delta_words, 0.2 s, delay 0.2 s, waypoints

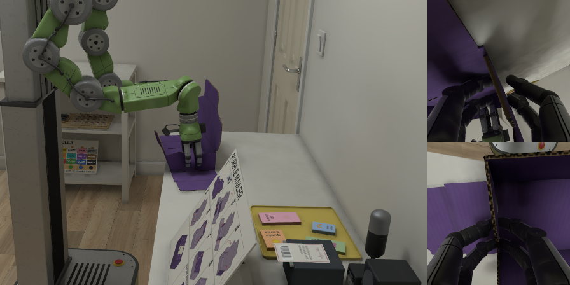R -36 655 1578, 12 99 3, -20 -1 98, 0, tips 18 -8 145, 18 4 145, -18 5 145, -18 -7 145. L -17 659 1804, 30 57 -76, 93 -36 10, 12, tips 18 18 147, 18 -10 143, -18 -18 147, -18 21 147. Base. Camera 689, 2 34 94, 100 -5 0

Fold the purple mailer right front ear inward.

R down 11 away 6 tipaway 2 tipright 11t500529479i500458464m500459465r500542467 L left 8 down 13 near 3 cw 1 tipleft 1 open 50t500500500i500450505m500500500r500486495 B500500500
